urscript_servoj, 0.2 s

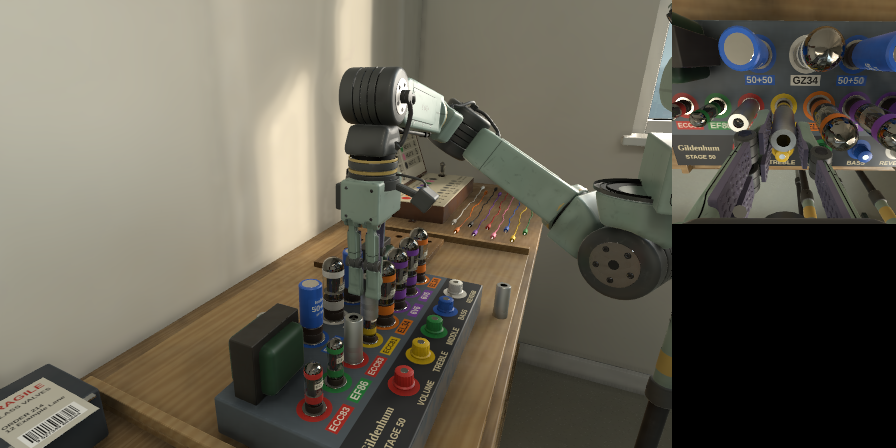R joints 27 115 -69 111 -59 99 -89, 552 236 168, 0 0 -100, 0 -100 0, 24. Torso joints 608. Base. Camera 339 727 432, 45 -83 -32, -88 -47 -1
servoj([0.4740, 2.0066, -1.2017, 1.9354, -1.0311, 1.7246, -1.5591])
rq_move(204)
set_torso([0.608])
set_base([0.000, 0.000, 0.0000])

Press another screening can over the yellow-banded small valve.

servoj([0.4775, 1.9809, -1.2319, 1.9730, -1.0624, 1.6931, -1.5474])
rq_move(255)
